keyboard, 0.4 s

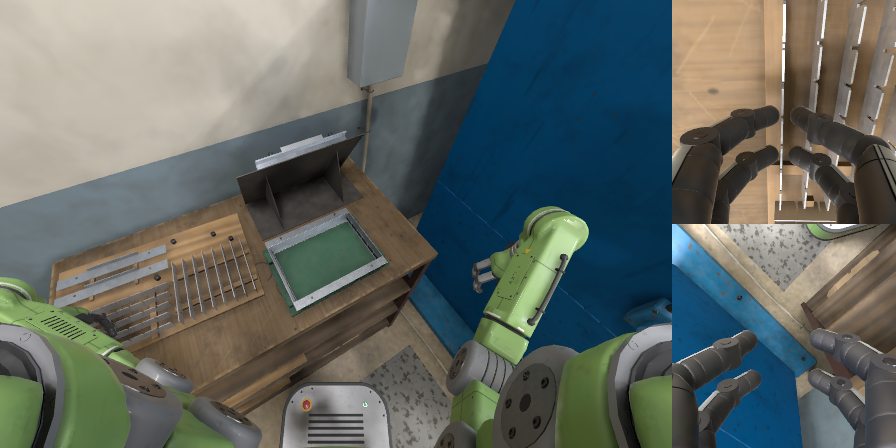R 419 653 286, 0 100 0, -97 0 22, 40, tips 18 -28 146, 18 28 147, -18 28 147, -18 -28 147. L -564 681 149, 0 100 0, -44 0 90, 8, tips 18 12 146, 18 -12 146, -18 -12 147, -18 12 147. Base. Head 0 53. Camera 762, 0 80 60, 100 -1 0

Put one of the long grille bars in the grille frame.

R> d1 f1 w2 L> d2 f1 w2
